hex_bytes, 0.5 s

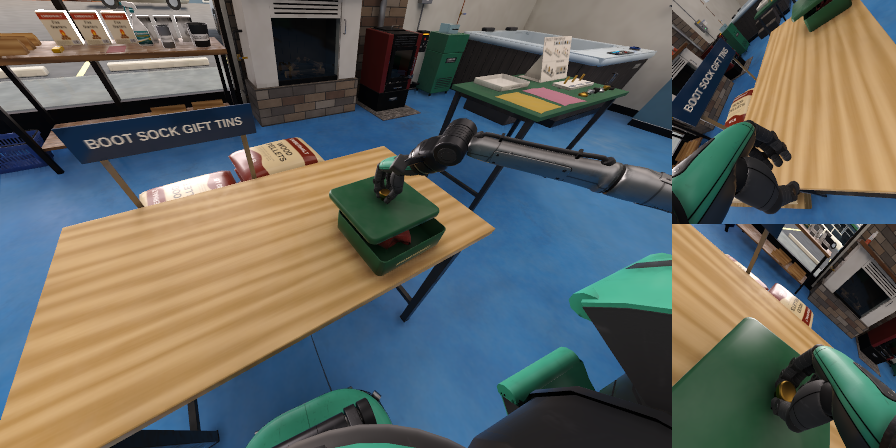R 144 368 447, 0 100 1, -52 -1 86, 10, tips 16 35 123, 21 61 125, 5 58 126, -13 54 122, -28 55 109. L -547 356 119, 0 100 1, -56 1 -83, 28, tips 15 -25 124, 21 -68 125, 4 -68 125, -13 -69 122, -27 -71 109. Base. Camera 486, 4 73 68, 100 -5 0

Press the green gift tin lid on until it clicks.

80167680F800800800FFF800800800800800800800800800800800800800800800800800800800800800B4B800800800800800800800800800800800800800800800800800800
